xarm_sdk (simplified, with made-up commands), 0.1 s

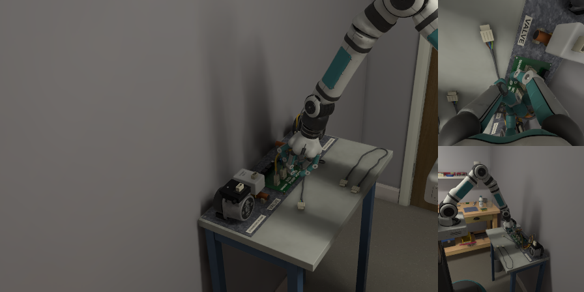R 587 50 83, 25 11 -96, 77 -63 13, 39, tips 0 28 99, 9 -3 147, 16 22 108, -16 22 108, -17 -5 147. Base. Camera -16 1241 1010, 52 -68 -52, -82 -56 -9
arm.set_servo_cartesian([587.0, 50.3, 82.5, 172.3, -14.0, 52.4])
arm.set_gripper_position(208)
arm.move_thumb(0.0, 27.8, 99.5)
arm.move_index(9.3, -2.8, 146.5)
arm.move_middle(16.2, 21.9, 108.3)
arm.move_ring(-16.2, 21.6, 107.7)
arm.move_little(-17.4, -5.3, 146.7)
base.move(0.0, 0.0, 0.0)

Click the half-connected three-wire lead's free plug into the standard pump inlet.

arm.set_servo_cartesian([579.8, 56.0, 83.7, 180.2, -13.6, 46.1])
arm.set_gripper_position(209)
arm.move_thumb(0.0, 27.7, 99.8)
arm.move_index(9.3, -2.5, 146.3)
arm.move_middle(15.8, 21.6, 108.7)
arm.move_ring(-15.8, 22.2, 108.8)
arm.move_little(-17.5, -5.1, 146.8)
